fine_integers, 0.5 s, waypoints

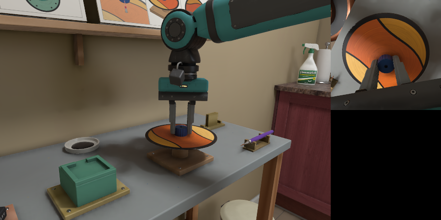R 492 260 83, 0 0 -100, 46 89 0, 29. Camera 38 544 265, 86 -45 -25, -46 -89 2
49154,25972,8267,-7358,-30500,-5,2863

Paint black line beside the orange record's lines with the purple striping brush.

49192,25955,8247,-7763,-30479,40,4162
